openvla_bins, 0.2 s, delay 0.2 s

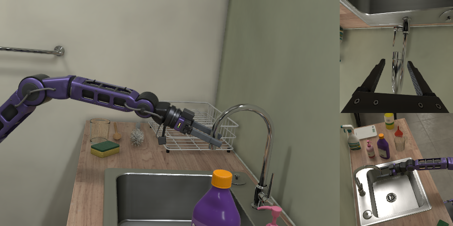R 146 81 1209, 90 44 2, 11 -26 96, 61. Camera 1609, 10 -96 -26

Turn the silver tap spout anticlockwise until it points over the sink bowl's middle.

104 116 128 128 128 128 255
